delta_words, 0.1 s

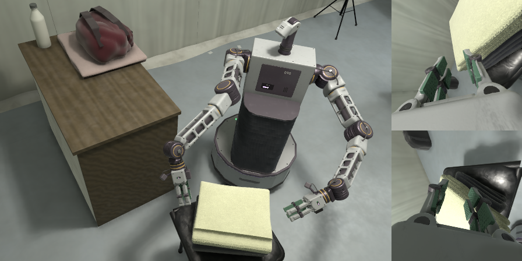R 49 1286 790, 26 80 -55, 9 54 83, 48. L 514 1274 733, -86 40 -31, 7 70 71, 39. Camera 2000, 5 73 68, 100 -8 0

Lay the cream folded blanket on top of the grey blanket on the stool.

R right 4 up 47 away 13 ccw 1 open 40 L right 7 up 47 away 13 tipaway 0 open 40
